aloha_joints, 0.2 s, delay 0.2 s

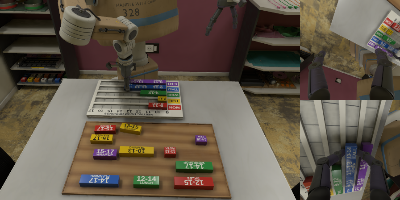R joints 89 16 -114 130 -65 -11 50, 195 -137 37, -15 9 -99, -85 49 17, 24, tips 0 -18 146, 0 22 146. L joints 139 32 -114 117 -75 36 -99, 339 242 292, 0 0 -100, 0 -100 0, 126, tips 0 75 146, 0 -74 147. Torso joints 462. Base. Camera 1013 -471 661, -68 37 -63, 48 88 0
[2.431, 0.567, -1.993, 2.039, -1.312, 0.634, -1.735, 1.00, 0.000, 0.075, 0.146, 0.000, -0.074, 0.147, 1.558, 0.285, -1.985, 2.276, -1.127, -0.197, 0.869, 0.19, 0.000, -0.018, 0.146, 0.000, 0.022, 0.146, 0.462, 0.000, 0.000, 0.000]

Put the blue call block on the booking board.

[2.431, 0.567, -1.993, 2.039, -1.313, 0.634, -1.735, 1.00, 0.000, 0.075, 0.146, 0.000, -0.074, 0.147, 1.558, 0.287, -1.985, 2.275, -1.126, -0.200, 0.866, 0.20, 0.000, -0.020, 0.146, 0.000, 0.024, 0.146, 0.462, 0.000, 0.000, -0.001]
